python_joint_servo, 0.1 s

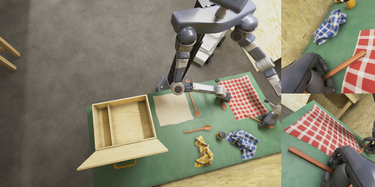R joints 15 50 -87 83 58 -52 -14, 405 110 855, 0 0 -100, 20 98 0, 12, tips 17 28 106, 18 67 108, 6 43 75, -10 40 66, -21 39 60. L joints 33 66 -65 24 93 -58 -66, 666 325 855, -1 0 -100, -74 67 0, 12, tips 17 -28 107, 18 -66 108, 6 -44 74, -10 -40 66, -21 -40 59. Torso joints 634. Base. Camera 684 -659 2060, -38 9 -92, 25 97 0
right.servo_j([0.263, 0.870, -1.517, 1.457, 1.006, -0.903, -0.238])
right.gripper.move(0.012)
right.move_thumb(0.017, 0.028, 0.106)
right.move_index(0.018, 0.067, 0.108)
right.move_middle(0.006, 0.043, 0.075)
right.move_ring(-0.010, 0.040, 0.066)
right.move_little(-0.021, 0.039, 0.060)
left.servo_j([0.576, 1.144, -1.142, 0.416, 1.615, -1.007, -1.160])
left.gripper.move(0.012)
left.move_thumb(0.017, -0.028, 0.107)
left.move_index(0.018, -0.066, 0.108)
left.move_middle(0.006, -0.044, 0.074)
left.move_ring(-0.010, -0.040, 0.066)
left.move_little(-0.021, -0.040, 0.059)
torso.move(0.634)
base.move(0.000, 0.000, 0.000)

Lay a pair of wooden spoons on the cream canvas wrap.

right.servo_j([0.259, 0.863, -1.519, 1.446, 1.002, -0.893, -0.242])
right.move_thumb(0.017, 0.027, 0.106)
right.move_ring(-0.010, 0.040, 0.065)
right.move_little(-0.021, 0.039, 0.059)
left.servo_j([0.571, 1.138, -1.137, 0.405, 1.616, -1.001, -1.173])
left.move_index(0.018, -0.067, 0.108)
left.move_little(-0.021, -0.039, 0.059)
